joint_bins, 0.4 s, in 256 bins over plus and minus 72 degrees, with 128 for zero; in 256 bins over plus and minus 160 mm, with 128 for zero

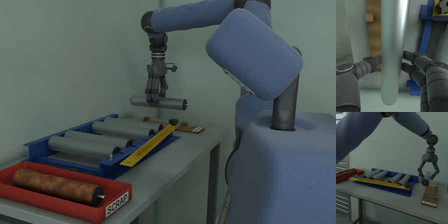R joints -2 136 -21 83 -74 47 4, 492 -884 125, -2 -1 -100, 20 98 -1, 42, tips 0 -33 176, 15 31 178, -15 31 178. Torso joints 367. Base. Camera 118 646 416, 20 -96 -21, -98 -22 3

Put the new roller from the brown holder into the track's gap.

130 131 139 143 125 127 143 45 128 128 128 128 128 128 128 128 128 128 128 128 128
